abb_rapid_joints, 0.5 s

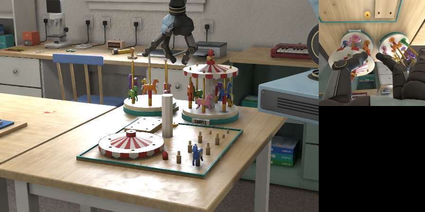R joints 6 21 21 116 -31 43 15, 655 55 254, 16 -20 -97, 93 35 8, 22, tips 0 -24 176, 30 124 157, 0 21 178, -30 124 157. Torso joints 481. Base. Camera -646 1410 575, 70 -67 -26, -70 -72 -1
MoveAbsJ [6.2,20.5,20.6,115.6,-30.6,42.7,15.2], vmax, fine, tool0;
g_MoveTo 21.8;
Set_thumb [0.0,-23.6,176.1];
Set_index [30.3,124.4,157.0];
Set_middle [0.0,21.5,178.0];
Set_ring [-30.3,124.2,157.1];
Set_torso [481.0];
Set_base [0.0,0.0,0.0];

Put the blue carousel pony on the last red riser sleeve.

MoveAbsJ [-1.5,15.5,23.4,129.0,-28.8,36.6,25.8], vmax, fine, tool0;
Set_thumb [0.0,-23.7,176.1];
Set_index [30.3,124.5,157.4];
Set_middle [0.0,21.6,177.9];
Set_ring [-30.3,123.9,157.5];
Set_base [-0.2,0.0,0.0];
